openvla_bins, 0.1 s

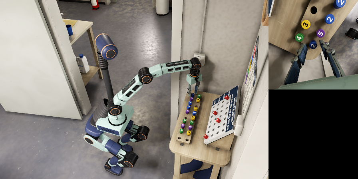R 450 23 1778, 11 72 69, -92 34 -21, 45. Base. Camera 2115, -10 -73 -68

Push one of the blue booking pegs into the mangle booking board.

128 130 130 128 128 128 83 128 128 128
